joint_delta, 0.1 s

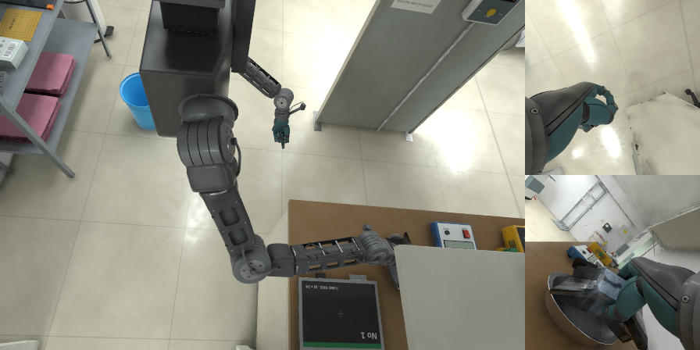R joints 20 38 -18 81 9 -30 21, 689 -430 954, 46 -22 -86, 89 7 46, 30, tips 15 23 124, 21 67 126, 4 68 125, -13 63 123. L joints -6 28 -32 92 44 -58 121, 357 110 719, 16 -87 -46, 9 -45 89, 0, tips 33 -78 94, 28 -110 121, 6 -40 64, -10 -37 59. Torso joints 618. Base. Camera 64 -578 1910, 14 41 -90, 99 -2 15

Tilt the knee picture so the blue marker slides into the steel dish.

R500500500500500500500499t500499500i500501500m500501500r500501500 Lt499500500i500500500m500500500r500500500 B500500500
